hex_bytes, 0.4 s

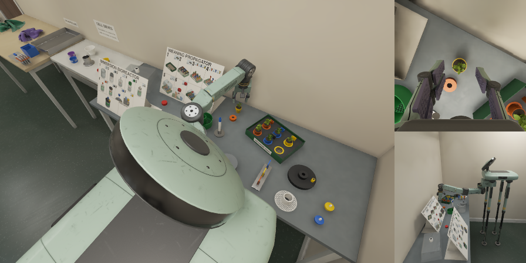R 212 826 900, 3 98 21, 99 0 -15, 56. Base. Camera 1736, -4 78 63, 100 5 0

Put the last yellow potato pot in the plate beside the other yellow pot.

7977F69CE80080080088F800800800
